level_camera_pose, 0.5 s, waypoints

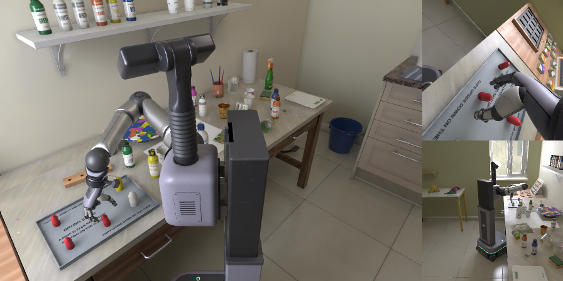R -377 702 633, 29 94 20, -74 35 -57, 62, tips 13 3 105, 20 77 106, 5 79 105, -9 34 55. Base. Camera 784, -1 55 83, 100 2 0
R406676408529594520426535443062t500500500i500500500m500500500r500500500 B500500500

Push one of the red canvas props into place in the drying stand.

R403677410520598505444516419036t500513499i500487499m500485499
